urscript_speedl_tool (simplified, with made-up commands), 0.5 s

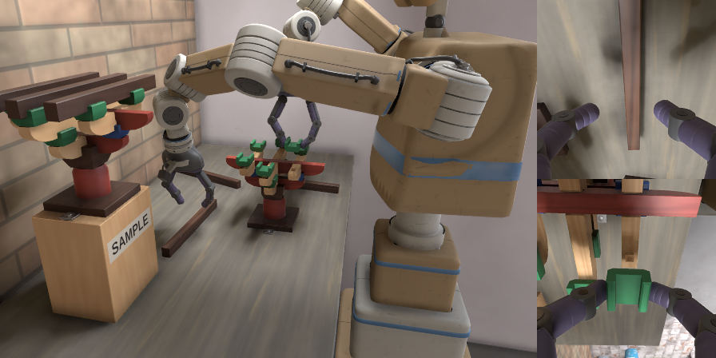R 56 263 876, -6 97 -25, 97 -1 -25, 27, tips 0 -21 145, 0 22 146. L -173 408 880, 8 97 25, -96 1 28, 44, tips 0 31 145, 0 -30 146. Base. Camera 487, 0 37 93, 100 -1 0

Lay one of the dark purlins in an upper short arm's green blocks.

right: speedl(in_tool([0.001, 0.006, 0.042, 0.00, 0.01, -0.02]), a=5)
right: rq_move(232)
right: set_thumb([0.000, 0.000, 0.000])
right: set_index([0.000, 0.000, 0.000])
left: speedl(in_tool([0.007, 0.011, 0.028, 0.00, 0.00, 0.00]), a=5)
left: rq_move(164)
left: set_thumb([0.000, 0.000, 0.000])
left: set_index([0.000, 0.000, 0.000])
set_base([0.000, 0.000, 0.000])
